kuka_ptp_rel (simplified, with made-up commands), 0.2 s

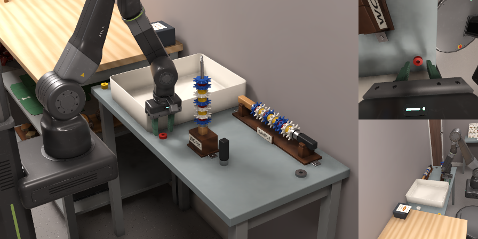R joints 0 39 116 21 26 -105, 381 -24 32, 1 16 -99, -100 6 0, 44. Torso joints 422. Base. Camera -380 -1478 979, 43 76 -49, 86 -51 -4

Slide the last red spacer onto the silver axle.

PTP_REL {A1 0.02, A2 0.18, A3 -0.10, A4 0.05, A5 -0.07, A6 -0.08}
